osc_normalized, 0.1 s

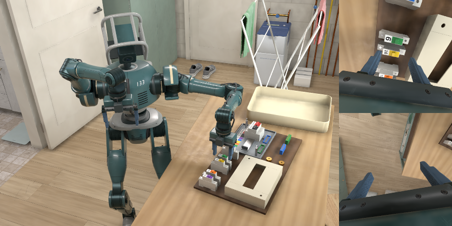R 485 -12 347, 0 0 -100, 0 100 0, 110. L 452 410 114, 0 -1 -100, 57 82 0, 64. Base. Camera 1746 149 1173, -85 2 -53, 6 100 -5

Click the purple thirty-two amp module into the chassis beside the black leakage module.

[0.000, 0.000, 0.000, 0.000, 0.000, 0.000, -1.00, 0.127, -0.109, 0.000, 0.001, 0.006, 0.003, -0.17, 0.000, 0.000, 0.000]
